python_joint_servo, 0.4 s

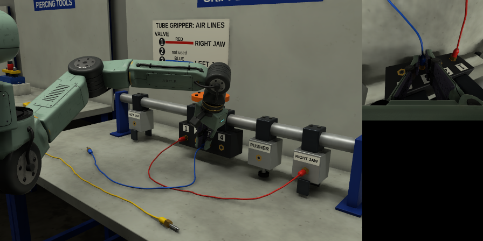R joints -32 112 93 90 -87 -98 -56, 814 -41 909, 24 38 -89, -6 93 37, 12. Torso joints 579. Base. Camera -12 -702 1263, 71 65 -26, 68 -74 0
arm.servo_j([-0.562, 1.951, 1.616, 1.563, -1.524, -1.715, -0.969])
arm.gripper.move(0.012)
torso.move(0.579)
base.move(0.000, 0.000, 0.000)

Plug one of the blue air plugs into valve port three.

arm.servo_j([-0.539, 1.938, 1.628, 1.509, -1.513, -1.714, -0.938])
arm.gripper.move(0.000)
